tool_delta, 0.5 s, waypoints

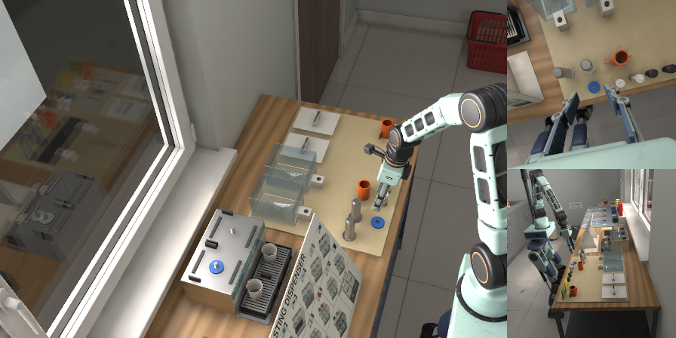R 263 1437 1119, -16 99 5, 36 1 93, 60. Base. Camera 1583, -6 75 66, 100 8 0

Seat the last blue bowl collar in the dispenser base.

R479503609500500499499 B500500500
